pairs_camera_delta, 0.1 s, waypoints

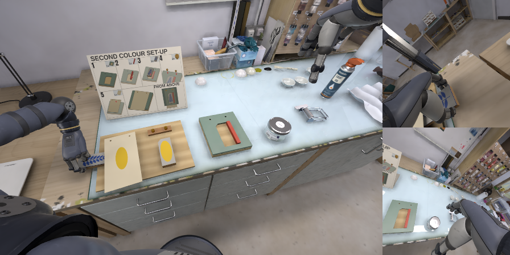R 272 -148 377, 0 64 77, 26 -75 61, 96, tips 15 -12 123, 21 106 124, 4 106 125, -13 107 122, -28 104 102. L -432 135 649, 0 64 77, -24 -75 62, 49, tips 15 -16 124, 23 -79 125, 6 -79 125, -10 -42 56, -22 -41 51. Base. Camera 619, 0 -64 -77

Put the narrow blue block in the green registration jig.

R: position x=+0 y=+0 z=+0 | L: position x=-12 y=+3 z=-2 grip=-14 thumb thumb_x=+4 thumb_y=-42 thumb_z=-14 index index_x=-2 index_y=+23 index_z=-5 middle middle_x=+0 middle_y=+22 middle_z=-7 ring ring_x=+0 ring_y=+0 ring_z=+0 little little_x=+0 little_y=+0 little_z=+0 | base forward=+0 left=+0 turn_left=+0.0
